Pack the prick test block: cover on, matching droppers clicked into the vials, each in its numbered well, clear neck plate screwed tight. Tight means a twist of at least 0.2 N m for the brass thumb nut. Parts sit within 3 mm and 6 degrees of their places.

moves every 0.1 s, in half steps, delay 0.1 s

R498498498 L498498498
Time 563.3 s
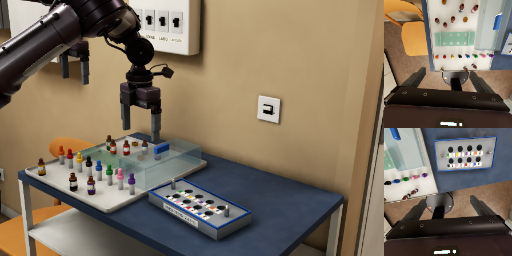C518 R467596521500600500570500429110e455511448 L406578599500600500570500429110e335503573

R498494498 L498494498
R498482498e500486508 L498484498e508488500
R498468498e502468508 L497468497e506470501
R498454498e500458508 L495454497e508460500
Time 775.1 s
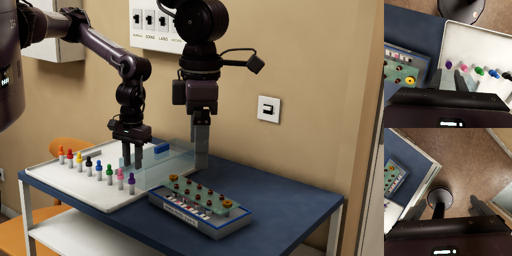C518 R503569422500600500505500400110e446483376 L457632552500600500416500554031e405533596

L492506500
L494504499500502500500
L496502499
hold
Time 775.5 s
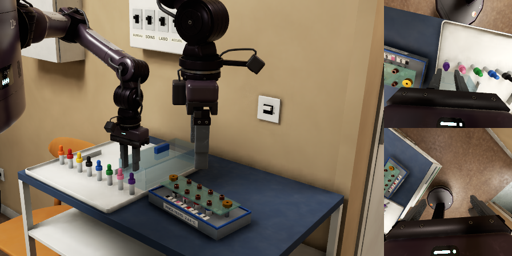C518 R503569422500600500505500400110e446483376 L456634552500600500417500555031e405533596

hold
L501514496
L503532493e527506492
L503540493
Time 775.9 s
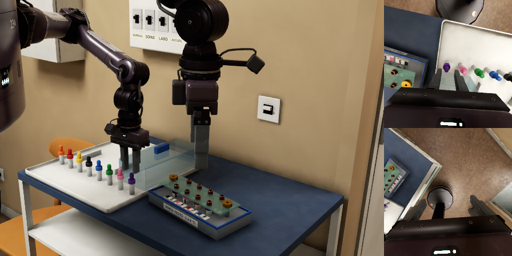C518 R503569422500600500505500400110e446483376 L456637551500600500417500555031e407534595

L503536495
L500528498
L498516498
L496506499500500500500
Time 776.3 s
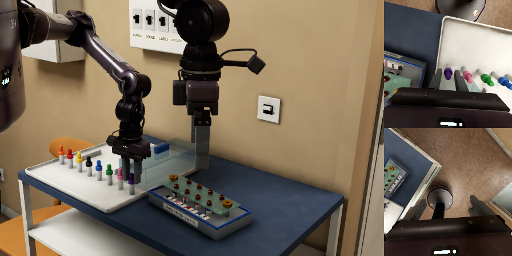C518 R503569422500600500505500400110e446483376 L457644551500600500416500555031e410536594

hold
hold
L500498498500500500469
hold
hold
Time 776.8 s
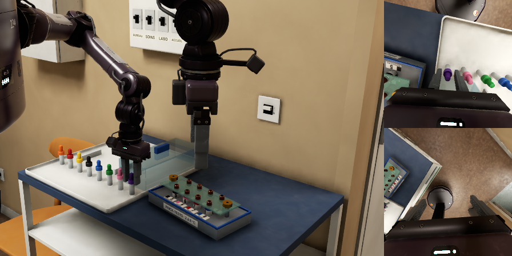C518 R503569422500600500505500400110e446483376 L457644551500600500417500555031e410536594

hold
hold
hold
hold
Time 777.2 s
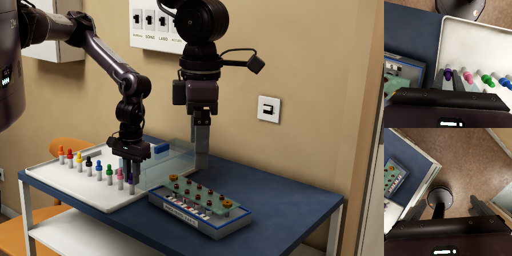C518 R503569422500600500505500400110e446483376 L457644551500600500416500555020e410536594

hold
L498480498
L498458498
L498440498500498500500
L503432495500492500500
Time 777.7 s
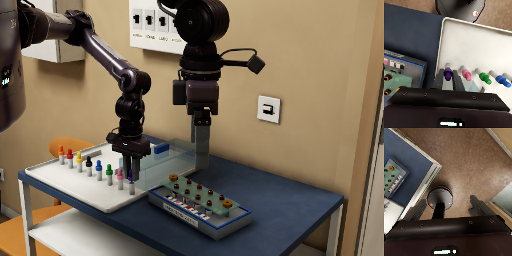C518 R503569422500600500505500400110e446483376 L457638551500600500416500555020e407534595

L524438487500482500500
L548448477500472502500
L571458468500466502500
L584466463502464500500e585498467
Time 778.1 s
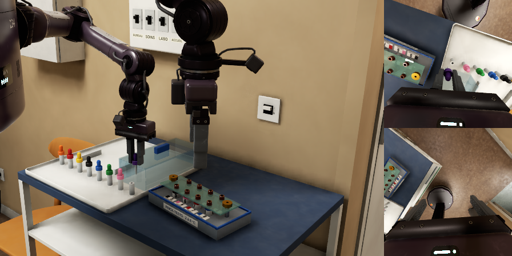C518 R503569423500600500505500400110e446483376 L464626548500600500409500540020e415533593

L589476460500462500500e589484460
L591482459500462500500e592470451
L591486459502462498500e592470443
Re505500505 L591490459502462498500e585470432
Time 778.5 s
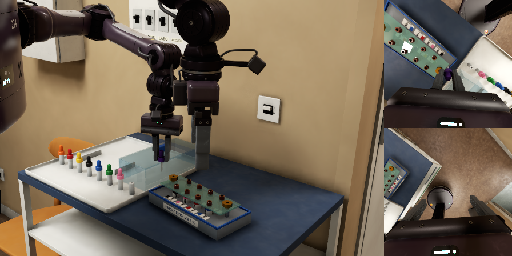C518 R503570422500600500505500400110e445483376 L485621540499600500401499512020e434528583

L591498459500464498500e578478429
L590502462500464498500e570496427
L577508467500466500500
L561514472500470500500
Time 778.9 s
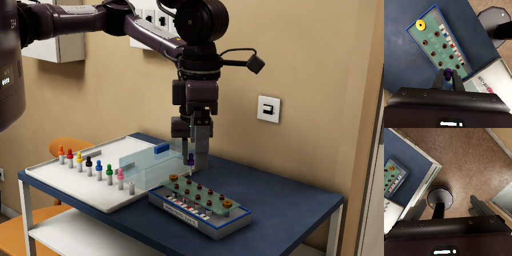C518 R503569422500600500505500400110e445483376 L505621531499600500401499484020e449526568

L541516481502476498500
L522514489502484498500
L509510496500490498500
L502508498500494498500
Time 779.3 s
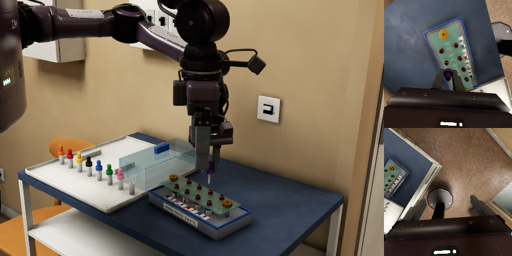C518 R503569422500600500505500400110e445483376 L514625527500600501405500468020e454529561

L500506500500496500500
L500504500
hold
hold
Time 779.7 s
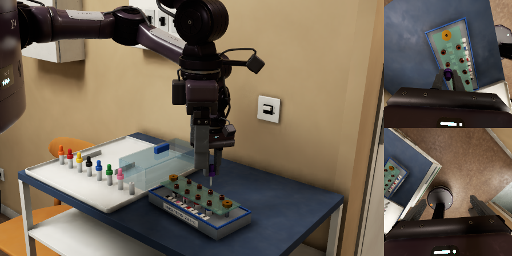C518 R503569422500600500505500400110e445483376 L515626527500600501406500466020e454530560

hold
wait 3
L496498501
hold
hold
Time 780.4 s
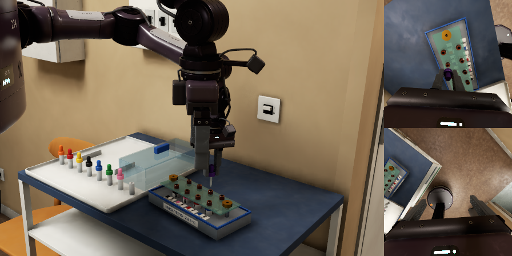C518 R503569422500600500505500400110e445483376 L514626528500600501406500466020e454530561

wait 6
L497514503500498498500
L497528503
L497538503
L498538500
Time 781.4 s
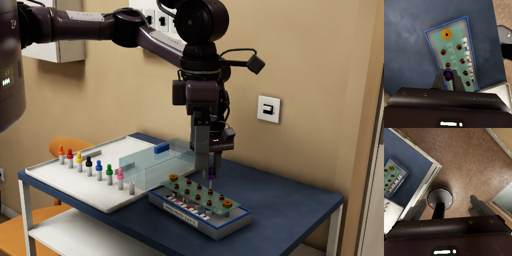C518 R503569422500600500505500400110e445483376 L514630528500600500406500465020e454533560

L496536501
L498528500
L496522499
L496516501
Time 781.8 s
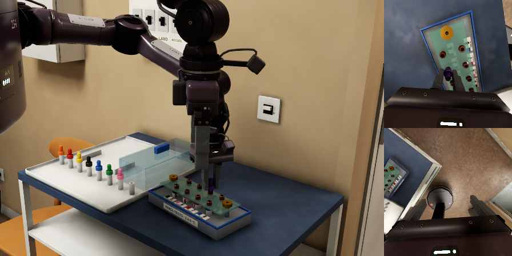C518 R503569422500600500505500400110e445483376 L515637528500600500406500465020e454536559

L496518501
L496516501
L496508501
L496500501
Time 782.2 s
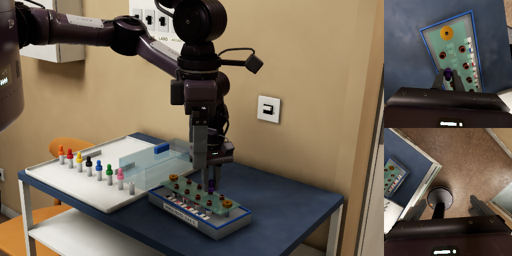C518 R503569422500600500505500400110e446483376 L514638528501600501406501465020e455536558

L496496501
L496490501
hold
hold
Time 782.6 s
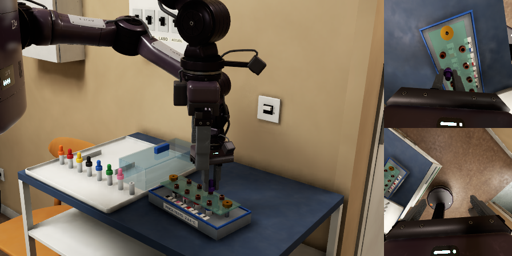C518 R504570422500600500505500400110e445483376 L515637528500600500406500465020e454536559

hold
hold
L496496501
L496498501500500500512
hold
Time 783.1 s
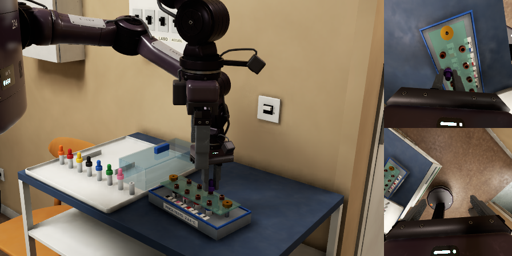C518 R503569422500600500505500400110e445483376 L515637528500600500406500465020e454536559

hold
hold
hold
hold
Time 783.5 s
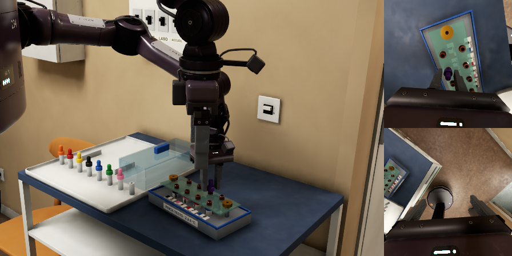C518 R503569422500600500505500400110e445483376 L515637528500600500406500465032e454536559

L496500499
hold
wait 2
L498478498
L496458501e502476502
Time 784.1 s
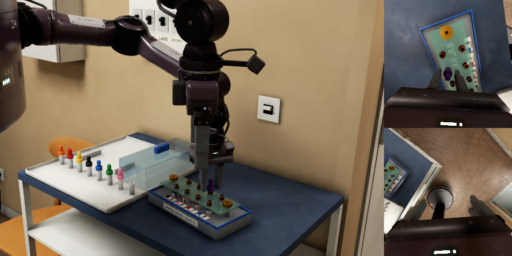C518 R503569422500600500505500400110e445483376 L514636528500600500406500465032e454535559

L489446505500504500500e496468511
L474446510500508500500e487472525
L448454522500514500500e472476547
L420468536500518500500e454478568
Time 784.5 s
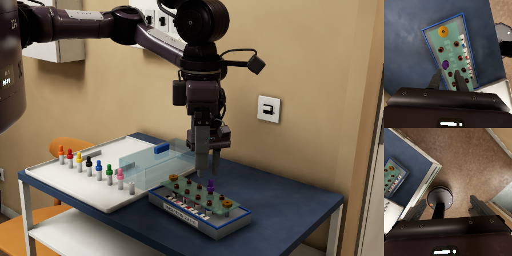C518 R503570422500600500505500400110e445483376 L509625530500600500404500471032e450528567

L405480544498520500500
L400490547500520500500
L399500545500518502500
L401504543500518502500
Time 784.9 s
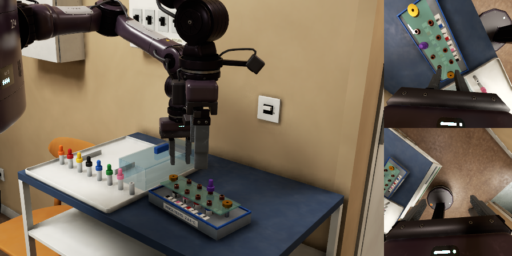C518 R503569423500600500505500400110e445483376 L487623540501600500401501485032e434526583

L403508542500518500500
L401510545500518500500
L401514545500518502500
L401520543500518502500
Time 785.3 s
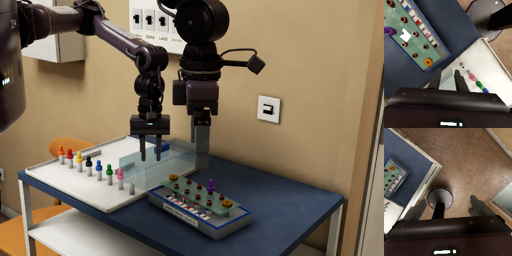C518 R503569422500600500505500400110e445483376 L466625550500600500400500499032e413528594

L412524538500516500500
L423524533500516500500
L444522523500514500500
L464520514500510500500
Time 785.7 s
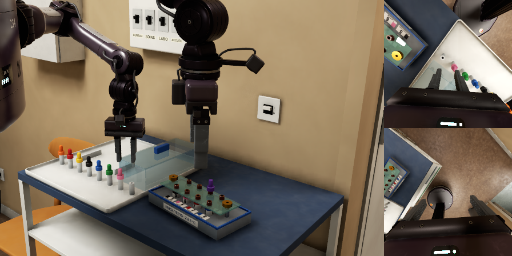C518 R503569423500600500505500400110e446483376 L449631557501600500401501511032e396529597

L479516507500506502500
L488512503500504500500
L494508501
L496504499500502500500
